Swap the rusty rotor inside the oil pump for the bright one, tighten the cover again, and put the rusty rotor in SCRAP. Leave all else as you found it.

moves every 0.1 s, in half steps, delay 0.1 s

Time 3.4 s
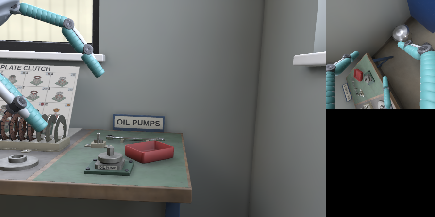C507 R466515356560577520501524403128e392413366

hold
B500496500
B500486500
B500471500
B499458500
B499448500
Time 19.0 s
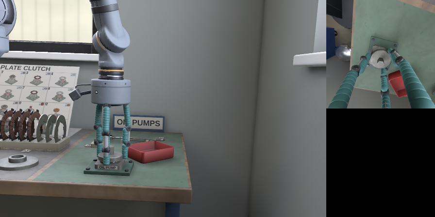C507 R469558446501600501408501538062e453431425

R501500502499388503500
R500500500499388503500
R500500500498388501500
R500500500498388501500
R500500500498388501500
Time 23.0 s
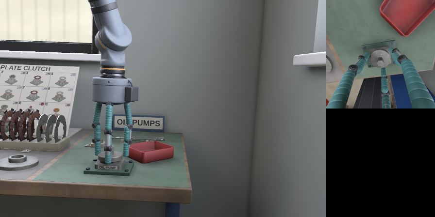C507 R469557446500600500594500534071e448433424

R500500500500584500500
R502500499499562498500
R500500500499534498500
hold
hold
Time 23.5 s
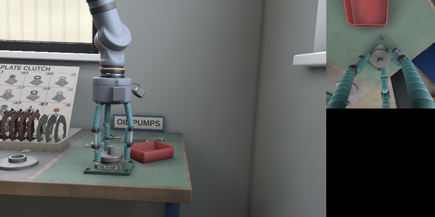C507 R469557446500600500599500487071e446434423

R500500500500498500460
R500500500500498500460
R500500500500500500460
R500500500500500500460
R500500500500500500490
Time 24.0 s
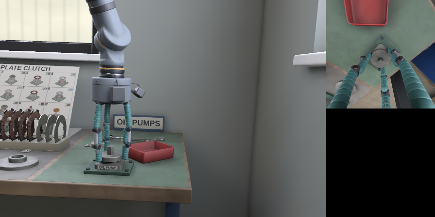C507 R470557446500600500599500487063e446434423

R500500500500500500490
R500500500500500500490
hold
hold
hold
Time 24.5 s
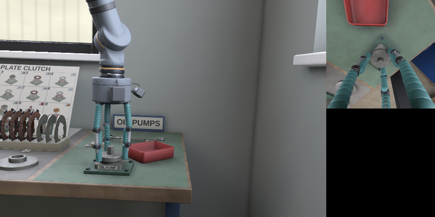C507 R470557446500600500599500487062e446434423

R500500500500476500500
R500500500500450500500
R500500500501424502500
R500498500501406502500
R500498500500398500500
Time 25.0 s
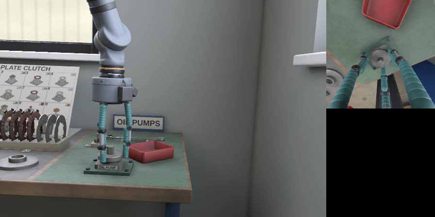C507 R469557446500600500592500539062e448433424

R500498500501398502500
R500498500501396502500
R500498500501394502500
R500498500501396502500
R501498502501396502500
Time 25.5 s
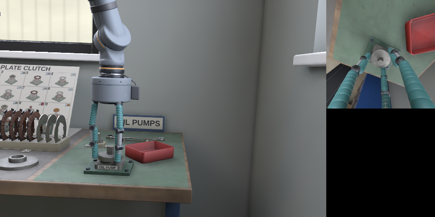C507 R469557446500600500521500598062e450432424

R501496502501396502500
R501496502501396502500
R501496502501396502500
R501496502501396502500
R501496502501396502500
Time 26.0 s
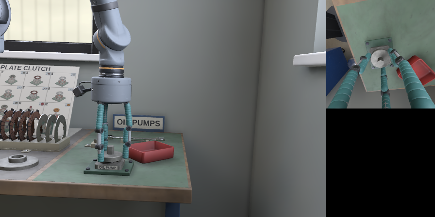C507 R469557446501600500438500579062e451431424

R501496502499396503500
R501494502499396503500
R501494502499396503500
R500494500499396503500
R500494500499396503500
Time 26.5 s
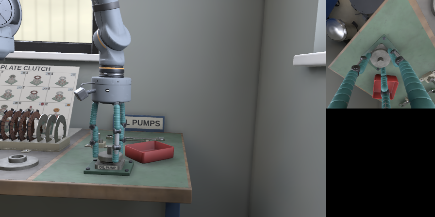C507 R469557446500600500401500484062e454430424

R500494500498396501500
R500494500498396501500
R500494500498396501500
R500492500498394501500
R500492500498394501500
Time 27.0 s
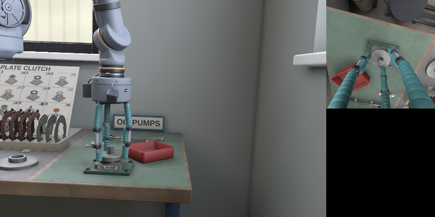C507 R469557446500600500458500409062e456430423

R500492500500398500500
R500492500500416500500
R500492500498438501500
R500492500498466501500
R502500499500488500500
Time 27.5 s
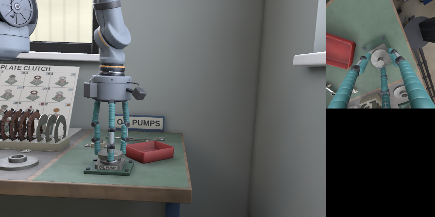C507 R469556446500600499523499403062e456430422

R502502499
hold
hold
R500486500
R500470500
R502450499
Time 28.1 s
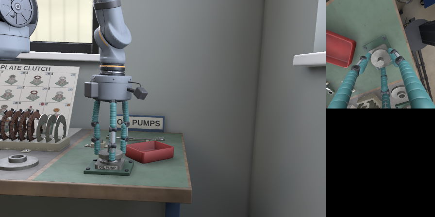C507 R470554446500600500524500403062e456428420

R512436497
R542444497
R572462495
R593486495
R600504494501500502500
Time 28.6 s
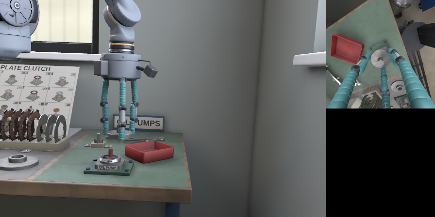C507 R478541445500600500524500403062e458423413

R592528495
R576548495
R547570497
R522580499
R504570500
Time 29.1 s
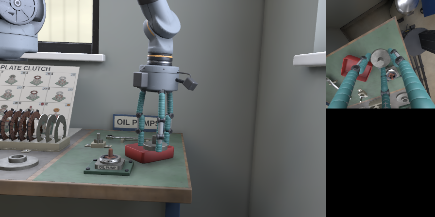C507 R500553444499600499524500403062e475437415

R498550501
R497534499
R497524499500500500512
R498512501
hold
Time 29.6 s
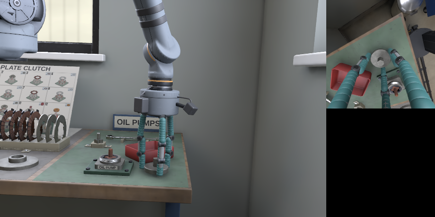C507 R500564444499600500524500403064e478442418

hold
hold
hold
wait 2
R500482500
R498460501500498500460
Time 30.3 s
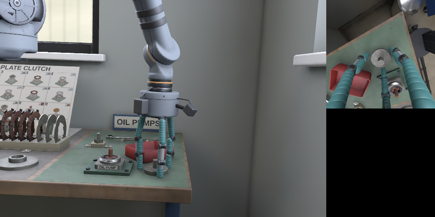C507 R500564444499600500524500403074e477441418

R489434500500494500460
R474420500500490500460
R441436504500482500460
R407464507500478500463
R392486507498478501500
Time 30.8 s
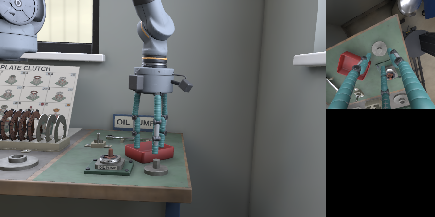C507 R491548444500600501534501406051e466428414

R397496508498478501500
R422500505498484501500
R449500502498490501500
R474500500
R491500499501498502500
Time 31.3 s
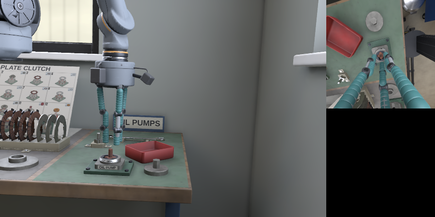C507 R470547446500600500547500412027e454424416

hold
R502500499
R502502499500498500500
R500508500500490500500
R500516500500480500500
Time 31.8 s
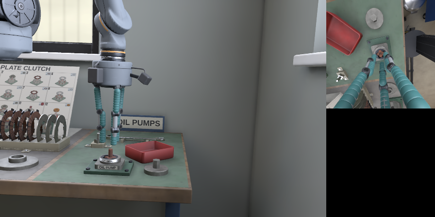C507 R470547446500600500548500412027e455424416

R501524502500472500500
R500530500500470500497
R500534500500478500497
R500530500500488500500
R500518500
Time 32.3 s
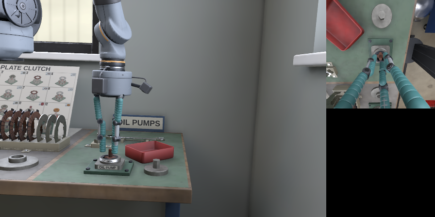C507 R470554446500600500566500425024e457429420

hold
R499500498500500500500
R500500500500500500476
hold
hold
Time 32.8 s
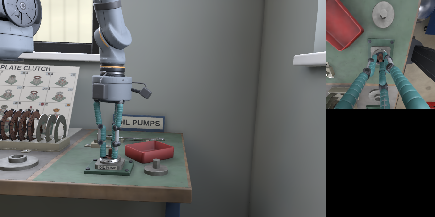C507 R469556446500600500568500426020e457430421

hold
hold
hold
hold
hold
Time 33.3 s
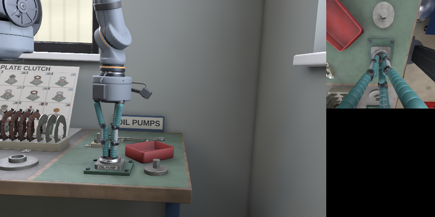C507 R470556446500600500567500426010e457430421

hold
hold
R500486500
R500472500
R500462500
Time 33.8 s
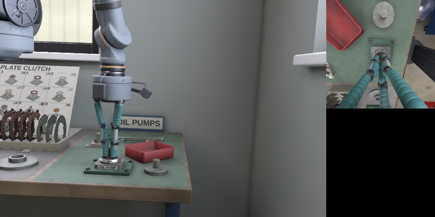C507 R470554446500600500567500426009e457428420

R499460503500494496500
R496466517501476482500
R492474532502456469500
R486490543499446461500e432496525
R485504546496444456500e435516532
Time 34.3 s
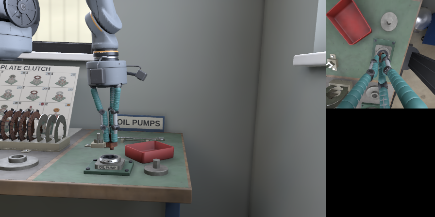C507 R469546450515599502581489443009e445423419

R488514549493440453500
R488516553488438451500
R483522557482438447500
R480530559478440444500
R483538547481452456500
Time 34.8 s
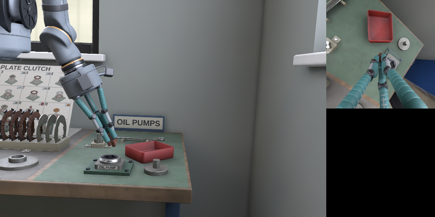C507 R465549462549587508587452490009e430432430

R490546528488470472500
R497542512494486487500
R499532503498494494515
R500520500
hold
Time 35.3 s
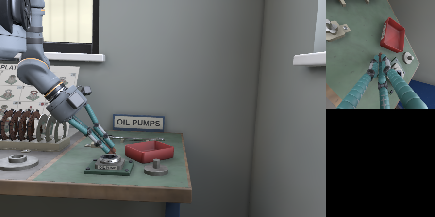C507 R463560469566574514572433516013e417449441

hold
R500500500
hold
hold
R488488498
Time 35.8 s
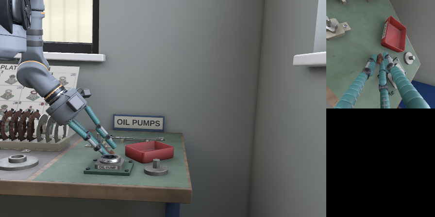C507 R463561469565574514573433516024e417449441

R477472497501504502500
R465460504511518510500
R461458517523532518503
R472468532533548527500
R484482544538562532500
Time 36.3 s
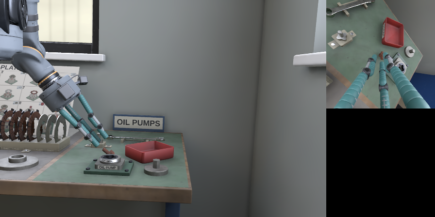C507 R455552472559580512581442489028e416440437

R493492549537568534500
R493494549535570535500
R493494549532572534500
R493494549529574533500
R492496547525574533500
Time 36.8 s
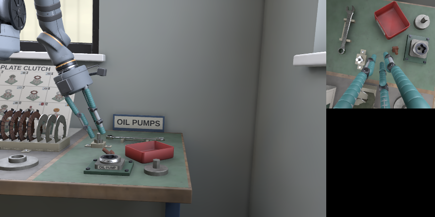C507 R453550485538592507563480425027e425439439

R490496548521574534500
R492498547515576535500
R492498547512576532500
R492500547506576530500
R491500545504570529500
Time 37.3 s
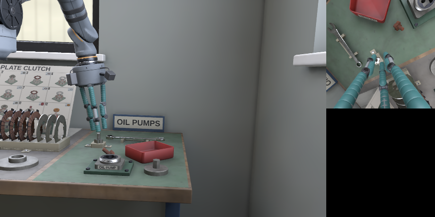C507 R451549497512599501499501400027e434448445

R494500535501554523500
R497500523500536515500
R498500512501518506500
hold
hold
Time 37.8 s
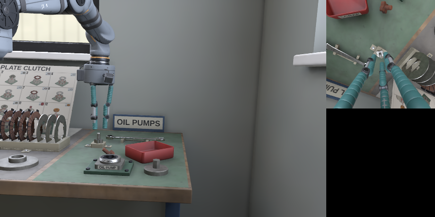C507 R450549503500600499469499405027e438458448

hold
R503518501
R503534503502500499497
R503542501
R503538501
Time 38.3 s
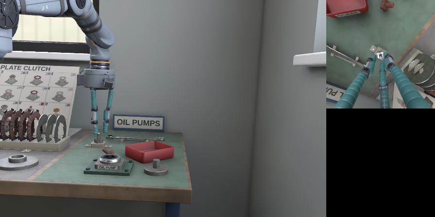C507 R451555503500600500469500405024e438460449

R500524500
hold
R500500500
R500500500500500500476
hold
hold
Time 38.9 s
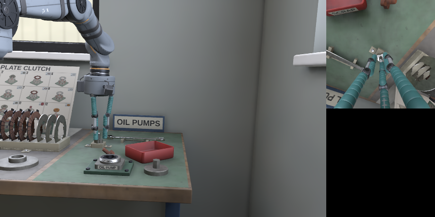C507 R451558503500600500469500405024e438462449

hold
hold
hold
hold
hold
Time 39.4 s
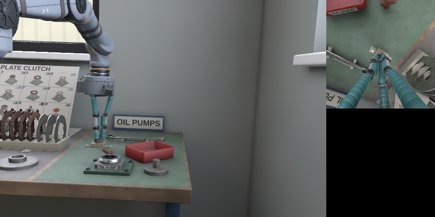C507 R451558503500600500469500405010e438462450

hold
hold
R500486500
R501470497
R506456484
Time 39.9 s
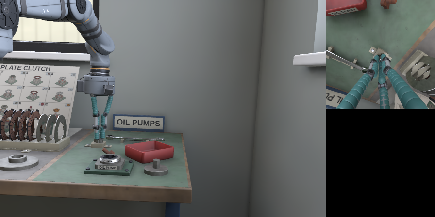C507 R451556503500600500469500405009e438460449

R514450466499500503500
R524462435499500507500
R531480410499500507500
R536492397499502507500
R535496395499500507500
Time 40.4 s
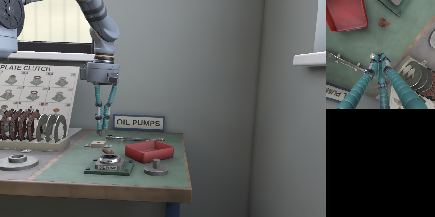C507 R455547491497600501469500405009e443444440

R534500396498500510500
R534500398498500510500e550464439
R536500397497500508500
R535498400499500507500
R529500416499500507500
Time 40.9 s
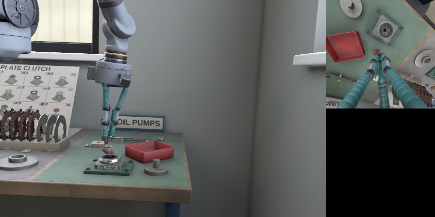C507 R465547463490600501469498405009e455432424

R522504434
R513510455497500503500
R507514471
R504520483
R499522494
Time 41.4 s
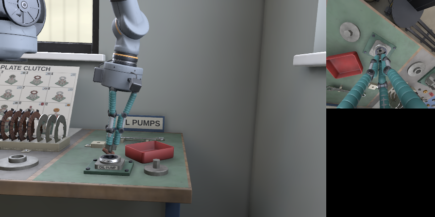C507 R470549446486599501469496405009e463429416

R498514501
hold
R500500500
hold
hold
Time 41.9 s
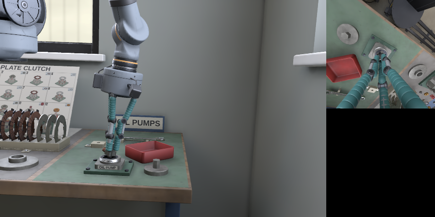C507 R470552446486599501469496405009e463430417

R500502500500498500500
R497504499501494502500
R499506498
R500506500
R503504501
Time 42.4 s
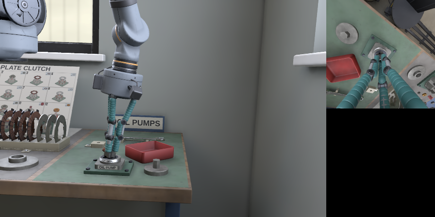C507 R470553446485599501472496404009e464431417

R504500500499500498500
R504500498501500491500
R499502498499500483500
R497504499498500481500
R497506499499500483500
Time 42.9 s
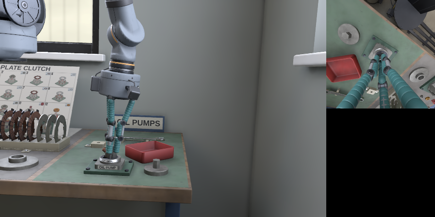C507 R470553446492600501472498404009e461430418

R497508499
R498510501
R500510500
R500508500
R500504500
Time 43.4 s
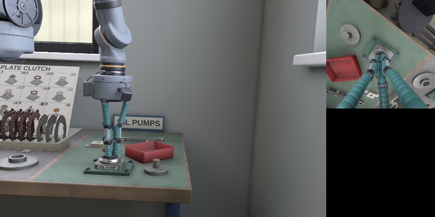C507 R470556446499600500472500404009e458430421

hold
hold
R500504500500500500515
hold
hold
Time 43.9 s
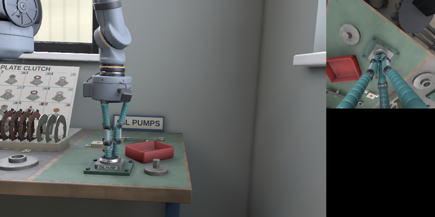C507 R470556446500600500472500404016e458430421

hold
hold
hold
R500492500
R500476500
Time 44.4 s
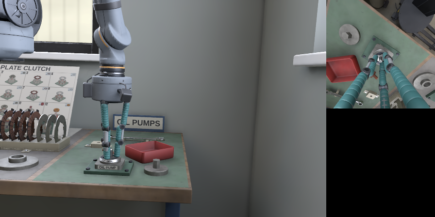C507 R470556446500600500472500404024e457430421

R513462499500492500540
R535454496500476500540
R566466496500464500540
R589490494500458500540
R600510494498456501540
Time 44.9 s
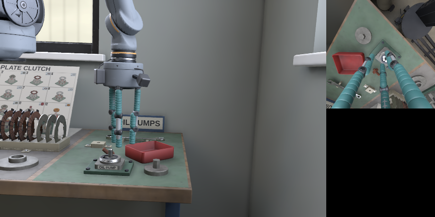C507 R479547445500600501490501400044e460426414

R598518495500456500533
R577520497502464499500
R549522496502476499500
R523518499500486500500
R509510501
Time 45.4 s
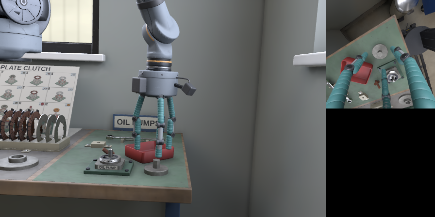C507 R500553444499600500523500403082e475435413

hold
hold
hold
hold
hold
hold
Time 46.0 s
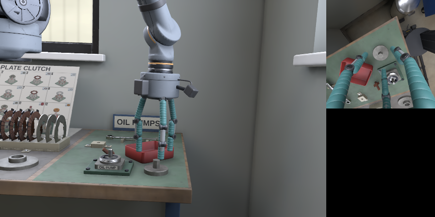C507 R500553444499600500523500403082e475435413

hold
R498512501
R500526500502500499493
R500538500
R502544499499500498500
R500540500
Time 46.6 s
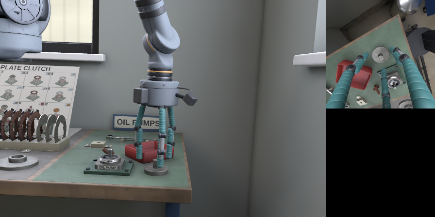C507 R500560444500600500523500403075e477440415

R500532500
R500516500
hold
R500500500
R500500500500500500460
R500500500500500500460
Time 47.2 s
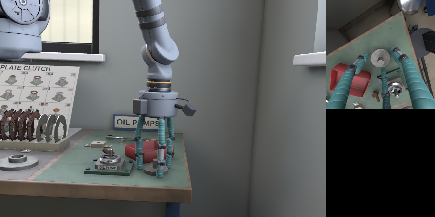C507 R500565444500600500523500403075e478443417

R502500499500500500460
R500500500500500500460
R500500500500500500460
R500500500500500500490
R500500500500500500490
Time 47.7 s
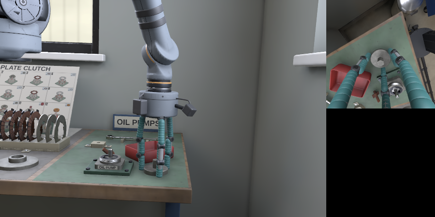C507 R500565444500600500523500403063e478442417

R500500500500500500490
hold
hold
hold
hold
R500486500
